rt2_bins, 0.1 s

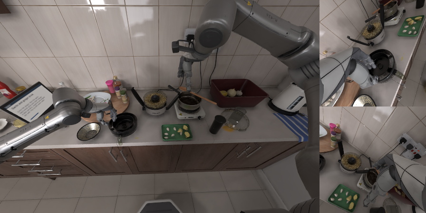R 547 -129 362, 0 0 -100, 100 0 0, 104, tips 9 -10 133, 25 112 135, 7 113 135, -11 113 131. L 530 259 130, -10 0 -100, -83 56 8, 28, tips 16 -33 132, 24 -74 134, 6 -82 135, -11 -85 131. Base. Head -3 43. Camera 138 -3 600, 73 -4 -68, -5 -100 0

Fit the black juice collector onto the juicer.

0 128 128 128 128 128 128 0 128 128 128 128 128 128 128 128 128 128 128 128 127 127 124 128 129 127 133 128 128 128 128 128 128 128 128 128 128 128 128 128 128 128 128 128
